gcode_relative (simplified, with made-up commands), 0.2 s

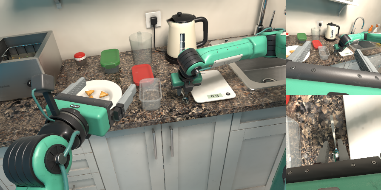R 557 -271 941, 31 -29 -91, -69 -73 0, 22. L 489 166 1255, 32 -94 -7, -95 -32 -1, 110. Camera 150 424 1535, 54 -59 -60, -78 -62 -9

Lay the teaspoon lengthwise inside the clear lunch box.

T1 G91 G1 X2.3 Y-4.0 Z-1.8 A0.0 B0.0 C0.0 S15.1
